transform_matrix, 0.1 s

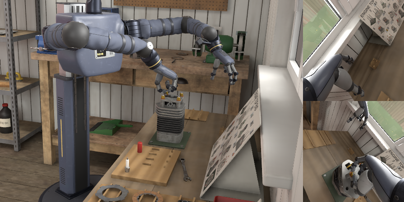R 467 31 177, 1 0 -100, 61 80 0, 0, tips 12 36 106, 24 57 109, 6 45 70, -9 41 62, -22 40 56. L 555 331 208, -1 0 -100, -100 4 1, 94, tips 15 8 124, 24 -101 125, 6 -101 125, -10 -41 66, -21 -39 60. Base. Camera 1395 -1182 608, -61 74 -29, 76 65 4
right matrix: -0.796 0.606 0.007 0.467 0.606 0.796 -0.001 0.031 -0.006 0.004 -1.000 0.177; gripper: 0.000; thumb: 0.012 0.036 0.106; index: 0.024 0.057 0.109; middle: 0.006 0.045 0.070; ring: -0.009 0.041 0.062; little: -0.022 0.040 0.056
left matrix: -0.040 -0.999 -0.007 0.555 -0.999 0.040 -0.003 0.331 0.004 0.007 -1.000 0.208; gripper: 0.094; thumb: 0.015 0.008 0.124; index: 0.024 -0.101 0.125; middle: 0.006 -0.101 0.125; ring: -0.010 -0.041 0.066; little: -0.021 -0.039 0.060
base: 0.000 0.000 0.000

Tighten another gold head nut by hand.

right matrix: -0.795 0.607 0.007 0.467 0.607 0.795 -0.002 0.031 -0.007 0.002 -1.000 0.175; thumb: 0.020 0.046 0.101; index: 0.022 0.046 0.103; middle: 0.006 0.045 0.069; ring: -0.010 0.041 0.062
left matrix: -0.040 -0.999 -0.007 0.555 -0.999 0.040 -0.005 0.331 0.006 0.007 -1.000 0.208; thumb: 0.015 0.007 0.124; little: -0.021 -0.039 0.059
